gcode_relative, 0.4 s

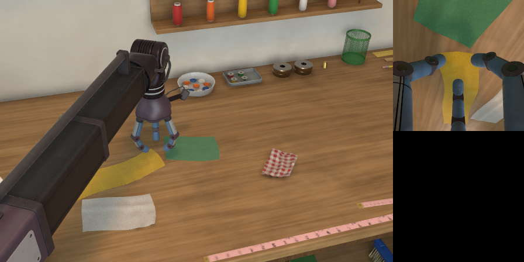R 828 179 848, -1 -1 -100, -84 -55 2, 41, tips 0 -29 146, 25 14 147, -25 14 147. Camera 84 -362 1580, 69 39 -60, 49 -87 0

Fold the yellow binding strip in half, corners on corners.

G91 G1 X-3.2 Y1.8 Z0.0 A0.0 B-0.2 C-0.3 S41.2
